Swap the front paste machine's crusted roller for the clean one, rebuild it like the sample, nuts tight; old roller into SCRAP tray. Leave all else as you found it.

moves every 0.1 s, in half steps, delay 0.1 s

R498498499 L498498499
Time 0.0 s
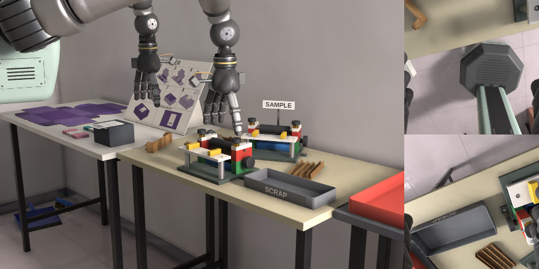C514 R513568558499600500461500592126t500425645i523574647m500574647r477574647e496470491 L456563629499600499540500408126t500576645i523426647m500426647r477426647e403469674

B503501500
B511503500
B522505500
B533507500
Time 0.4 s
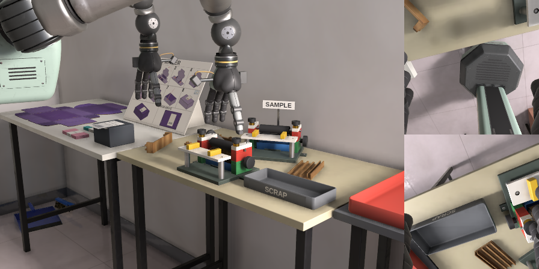C514 R514567560500600500461500592126t500425645i523574647m500574647r477574647e498470492 L457563631500600500540500408126t500576645i523426647m500426647r477426647e404469676

B541509501
B546511501
B547512501
B547511500
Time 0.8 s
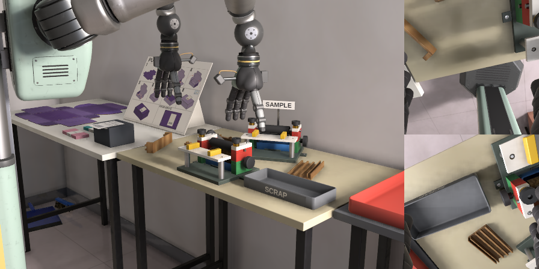C514 R531569572499600499461500592126t500425645i523574647m500574647r477574647e512470503 L474564643499600499540500408126t500576645i523426647m500426647r477426647e418469686

B542510500
B536508501
B529507501
B519504500
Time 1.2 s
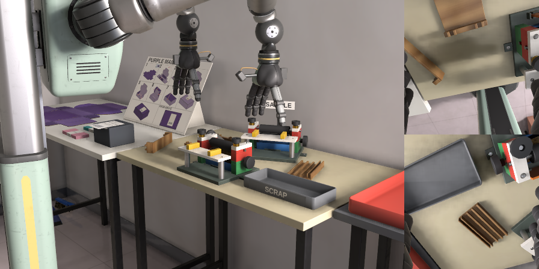C514 R545568583499600499460500592126t500425645i523574647m500574647r477574647e527470514 L488564654499600499540500408126t500576645i523426647m500426647r477426647e433469698

B508502500
hold
hold
hold
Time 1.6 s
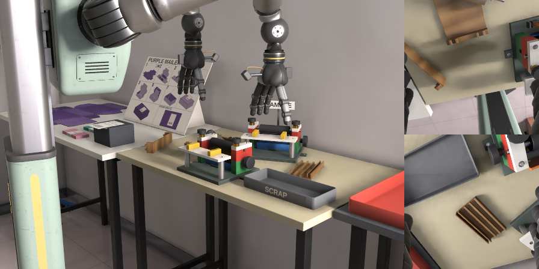C514 R547568585499600499460500592126t500425645i523574647m500574647r477574647e531470517 L490563656499600499540500408126t500576645i523426647m500426647r477426647e437469701

hold
hold
hold
hold
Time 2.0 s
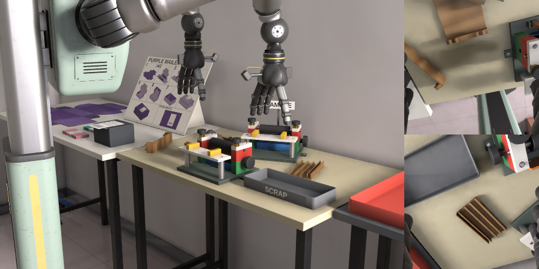C514 R548568585499600499460500592126t500425645i523574647m500574647r477574647e531470517 L490564656499600499540500408126t500576645i523426647m500426647r477426647e437469700

hold
hold
hold
Li500496498r500496498
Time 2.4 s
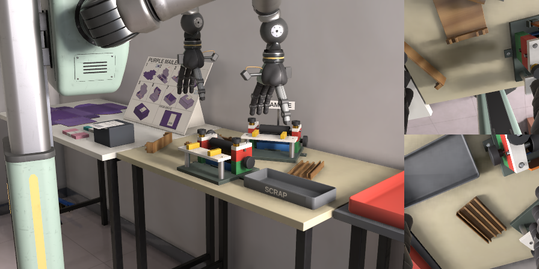C514 R547568585499600500460500592126t500425645i523574647m500574647r477574647e531470517 L490563656499600499540500408126t500576645i523426647m500426647r477426647e437469701

Li500487494r500487494
Li500480490r500480490
Li500477485r500477485
Li500483487r500483487
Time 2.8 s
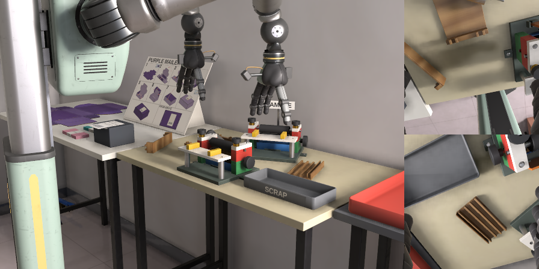C514 R548568585499600499460500592126t500425645i523574647m500574647r477574647e531470517 L490563656499600499540500408126t500576645i523411640m500426647r477411640e437469700

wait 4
Ri500504498r500504498
Ri500513494r500513494
Ri500518490r500518490
Ri500524485r500524485
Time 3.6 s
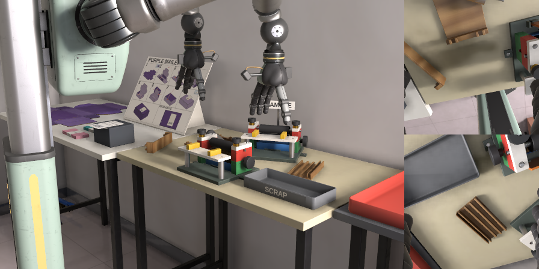C514 R548568585499600500460500592126t500425645i523578645m500574647r477578645e531470517 L490563656499600499540500408126t500576645i523402633m500426647r477402633e437469700

Ri500516489r500516489
Ri500512491r500512491
hold
hold
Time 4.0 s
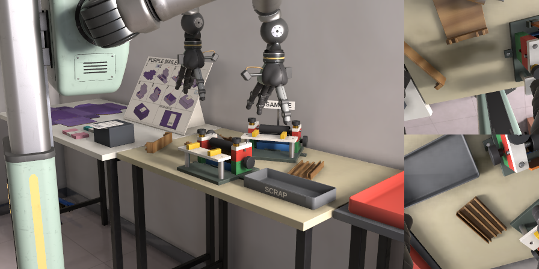C514 R548568585499600500460500592126t500424645i523599632m500574647r477599632e531470517 L490563656499600499540500408126t500576645i523402633m500426647r477402633e437469700

R496500499500502500500t500502500m500499500 L499500494t500499500m500502500
R492502501500504500500t500505500m500495500 L500502490t500495500m500505500e510490490
R489502502500506500500t500508500m500492500 L501504486500502500500t500492500m500508500e512484487
R487502500500508500500t500510500m500490500 L500504483t500490500m500510500e514488488
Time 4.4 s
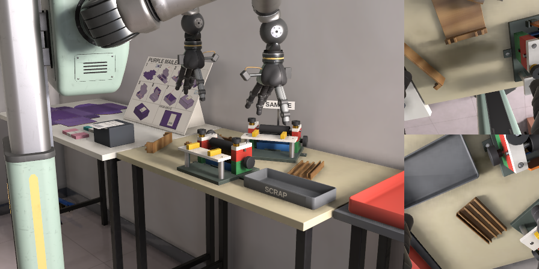C514 R547568585499600499462500592126t500426645i523602629m500572647r477602629e531470517 L490564655499600499540500408126t500574645i523402633m500428647r477402633e438468700

R483504503500512500500t500511500m500490500 L501506481500502500500t500490500m500510500e518494489
R482506504500514500500t500509500m500490500 L502506477500504500500t500491500m500511500
R479506505501516498500t500507499m500489499 L502508474t500492500m500511500
R479506505501518498500t500506499m500489499 L503510472501504498500t500494500m500511500
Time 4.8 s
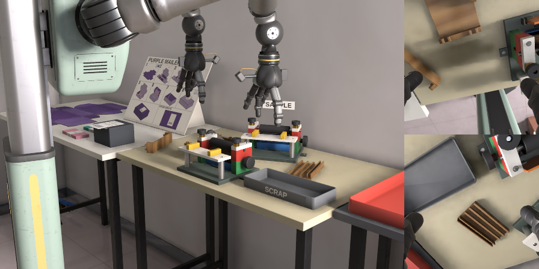C514 R544570586499600499470500595104t500438646i523602629m500560647r477602629e532471518 L491565651499600499538500407104t500563646i523402633m500441647r477402633e441466697

R478506503502520501500t500506500m500489500 L504510468501506498500t500494499m500511500
R476508505502522501500t500507500m500489500 L505512466500506500500t500494499m500511500
R476508505500524500500t500508500m500489500 L505512466500506500500t500493499m500511500
R476508505500526500500t500509500m500488500 L505510466500506500500t500492500m500512500
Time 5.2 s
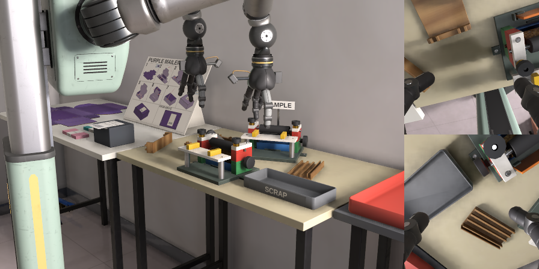C514 R539571587499600500485500599085t500444645i523602629m500547647r477602629e532473518 L492568644499600500535500406084t500556645i523402633m500454647r477402633e447467694

R475508507500526500500t500509500m500488500 L503512465498506499500t500491500m500512500
R476506505500524500500t500509500m500488500 L504512468498504499500t500491500m500512500
R476506505502524501500t500509500m500495500 L504512468500506500500t500491500m500505500
R478508506502526501500t500509500m500495500e501504508 L505512466500506500500t500491500m500505500
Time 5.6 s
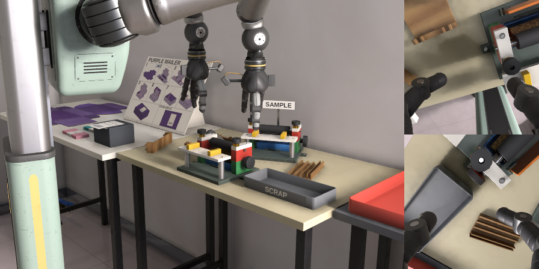C514 R535573589499600500504500600062t500453645i523602629m500533647r477602629e533476519 L494571637499600500531500405062t500547645i523402633m500467647r477402633e453468690

R478508506500526500500t500509500e499494512 L503510465501506498500t500491500
R475506507500524500500t500510500e495486516 L504510468501506498500t500490500
R474508505500522500500t500503499m500495499e498494513 L504512468500506500500t500499500m500502500
R476506505500520500500t500513497i500497503m500480494r500497503 L504510468500504500500t500492498i500497497m500514496r500497497
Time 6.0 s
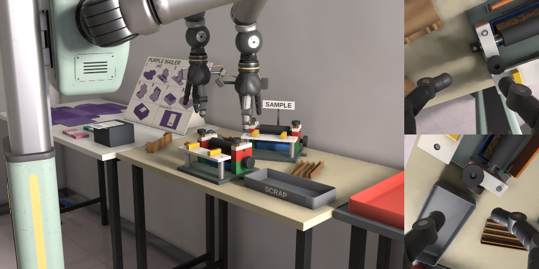C514 R530575590499600501523500597048t500463645i523602629m500529647r477602629e533475522 L495574630500600500526500403048t500538645i523402633m500471647r477402633e459469685

R479506505502518501500t500502500i500501500m500501500r500501500 L503508472500504500500t500499500i500495496m500500499r500495496
R481506506502518501500t500504500m500505501 L503508475t500495500m500497500
R482506504500514500500 L501508478498502499500t500496501
R482504504500510500500 L501506481
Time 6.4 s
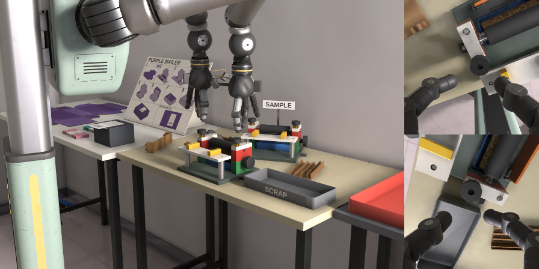C514 R525577591499600501537499593037t500469644i523602630m500523645r477602630e533476523 L496576624499600500523500403041t500534645i523401632m500475646r477401632e464471681

R485502504500508500500 L501504486501502498500t500498500i500498498r500498498
R489502502500506500500 L501504488
L499502492
R497500500 Li500498498r500498498
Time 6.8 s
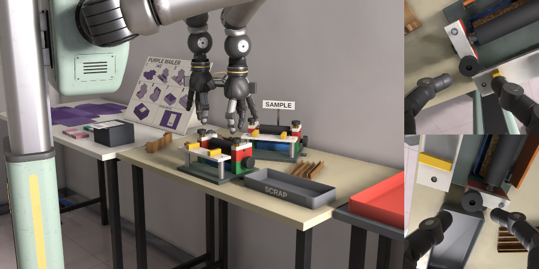C514 R523578592499600501543500590041t500470645i523601630m500528646r477601630e533477524 L497577621500600501522500402041t500530645i523399631m500472646r477399631e467472678

hold
Li500497497r500497497
hold
hold
R497498498 L497498500
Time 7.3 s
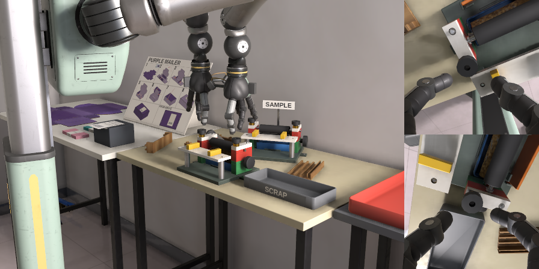C514 R522578592499600501543500590041t500470645i523601630m500528646r477601630e533477525 L497578621500600500522500402041t500530645i523399631m500472646r477399631e467472678

hold
hold
hold
R499512502 L498516503499500502500e503506500
R498528503498502499500 L498536509
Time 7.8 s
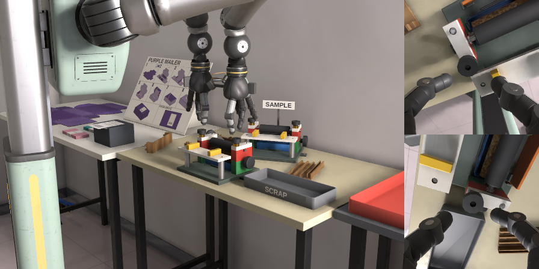C514 R522578592499600501543500590041t500470645i523601630m500528646r477601630e533477525 L497577621500600500522500402041t500530645i523399631m500472646r477399631e467472678

R499540502 L498544509
R499540502 L499540504
R497524500 L498522499500502500500
hold
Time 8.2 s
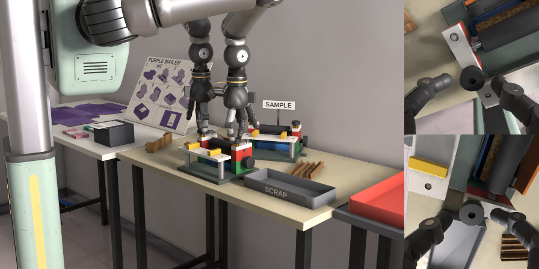C514 R522586593499600500544500590041t500470645i523601630m500528646r477601630e534482527 L497586622499600500522500402041t500530645i523399631m500472646r477399631e469477679

R497498498
hold
Rt500501500m500499500 Lt500498500i500498498m500501500r500498498
R500500500499498502500t500504500m500496500 L497500500500498500500t500495500m500505500
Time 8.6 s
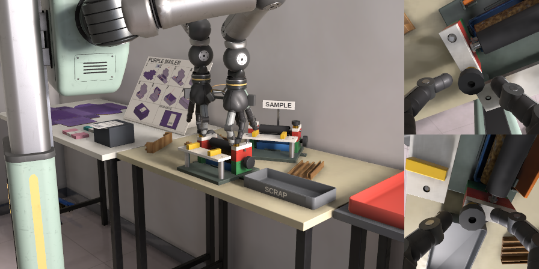C514 R522587593499600500544500590041t500470645i523601630m500528646r477601630e534483527 L497587622499600500521500402041t500530645i523399631m500472646r477399631e469477678

R498500499t500508500m500492500 L496502499t500491500m500508500
R497500498t500511500m500489500 Lt500489500m500511500
Rt500505500m500496500 Lt500496499m500504499
Rt500508498i500500499m500488496r500500499 Lt500486495i500500499m500520493r500500499
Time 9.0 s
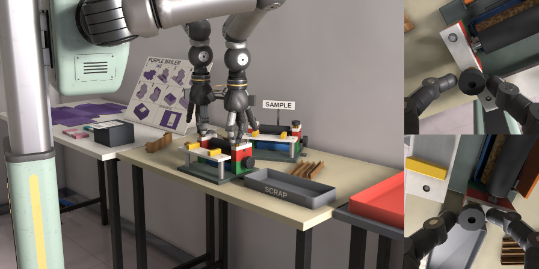C514 R522587593498600500543501590028t500476645i523601630m500522646r477601630e534483527 L497587622499600500522500402027t500524645i523400632m500478646r477400632e469478678

Rt500517493i500497502m500472487r500497502 Lt500476489i500502502m500535482r500502502
Rt500527486i500495504m500458475r500495504 Lt500468483i500505504m500544472r500505504
R498498499500498500500t500528485i500494504m500457473r500494504 L498498499500492500500i500505504m500542473r500505504
R497498498500482500500t500530485i500496503m500457473r500496503e498492506 L498498499501452498500t500469484i500506504m500542473r500506504
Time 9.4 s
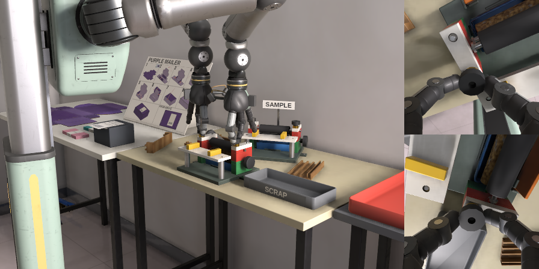C514 R522587593498600500543501590021t500480644i523596635m500518645r477596635e534483527 L497588622499600500522500402020t500520644i523403635m500483645r477403635e469478678

R497498498500468500500i500497502r500497502 L498496499501408498500i500505504r500505504
R498496499500468500500t500529485 L498496499500386500500i500504503r500504503
R498496499500474500500i500500499m500456472r500500499 L498496499500384500500i500505503r500505503
R498498499501462498500 L498496499501382498500i500503502r500503502e498516509
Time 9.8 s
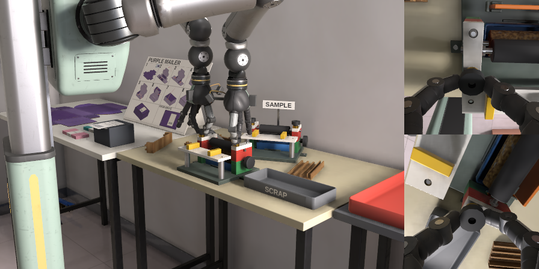C514 R522587593498600500527501596020t500481643i523588641m500518645r477588641e534482528 L497588622499600500571501430020t500520644i523409639m500482645r477409639e469481680

R498498499501444498500 L497496500501386498500
R498496499500418500500e493482512 L497496500500392500500i500502501r500502501
R498496499500398500500 L497498500500406500500e500492497
R497496500501386498500 L497496500501422498500
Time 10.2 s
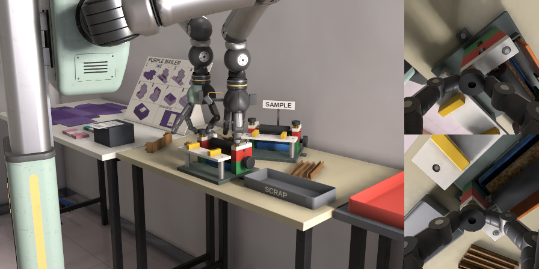C514 R522587593498600500485500599020t500481643i523585643m500518645r477585643e533479529 L497588622499600500600501507020t500520644i523413641m500483645r477413641e469485681

R498496499501382498500e491476516 L496496499501434498500i500502501r500502501e500494500
R497498500500382500500 L494496501500440500500
R497496500500386500500e490474517 L494496501500444500500
R497496500501386498500 L496498499500442500500i500502501r500502501
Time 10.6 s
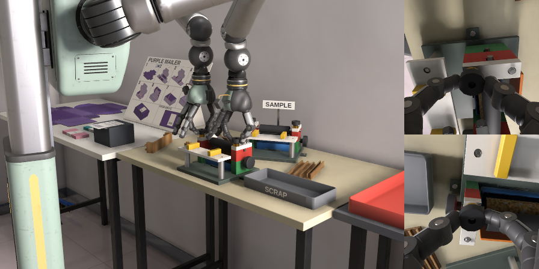C514 R523587593499600500414499551020t500481643i523585643m500518645r477585643e531474531 L497587622499600500582501558020t500520644i523415642m500483645r477415642e469484681

R496496499501384498500 L496498499500436500500e500494500
R497496498501390498500 L494496501500420500500e500488497
R497498498500400500500e499500504 L494496501501402498500i500502501r500502501
R496496499500416500500 L496496499501388498500e500506500
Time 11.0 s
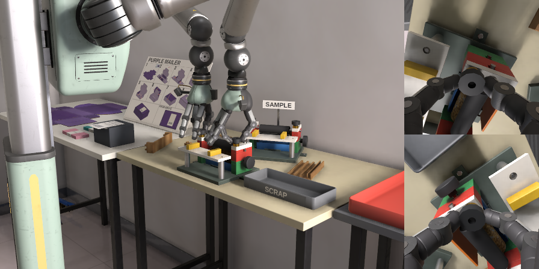C514 R523587593499600500405499470020t500481643i523585643m500518645r477585643e529468534 L497587622499600500543501590020t500520644i523417643m500482645r477417643e469484681

R496496499500432500500 L494498498500384500500e501490496
R497496498501440498500e502504501 L494496498500386500500
R497498498501442498500e508514493 L494496498500384500500
R497498498500442500500 L494496498500382500500e500502500
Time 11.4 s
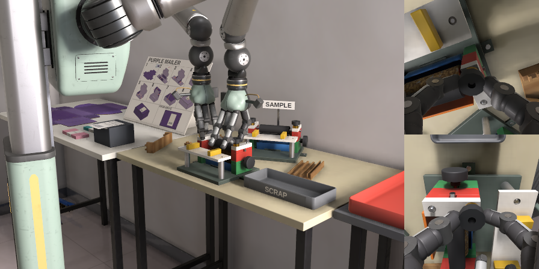C514 R522587593499600500435499424020t500481643i523585643m500518645r477585643e529468534 L497587622499600500461500592020t500520644i523418644m500482645r477418644e469483681

R497496498500440500500 L494496498500386500500e501490496
R497496498500424500500e502506501 L495496496500394500500
R497496498503406500500 L495496496500406500500
R497496498503392500500 L495496496500432500500
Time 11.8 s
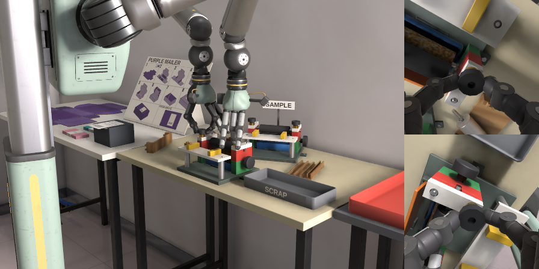C514 R522587593499600499480499402020t500481643i523585643m500518645r477585643e529468534 L497587622499600500405499531020t500519644i523418644m500482645r477418644e468484681

R497496498501384498500e498498506 L495496496500460500500
R498496499500384500500 L495496496500484500500
R498496499502392501500e503510500 L496496495500496500500
R497498498503434500500
